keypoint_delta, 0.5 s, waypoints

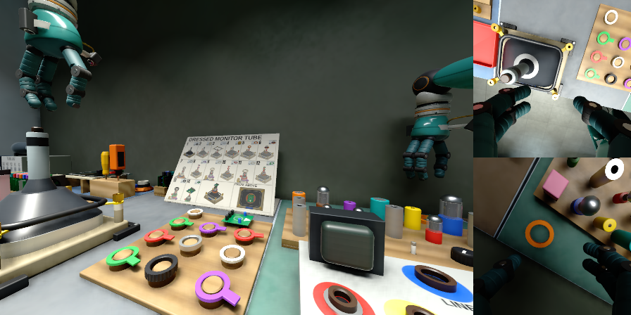R 511 56 420, -1 100 0, -96 -1 -28, 79, tips 0 -48 145, 12 47 147, -12 47 147. L -337 -97 303, -1 100 0, 99 1 -17, 54, tips 0 36 145, 12 -35 147, -12 -35 147. Base. Head -7 2. Camera 196, 0 4 100, 100 0 0

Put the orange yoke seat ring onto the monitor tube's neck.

R527576509504500500494500504t500500500i500500500m500500500 L500500500495500501504500499t500500500i500500500m500500500 B500500500 E500500
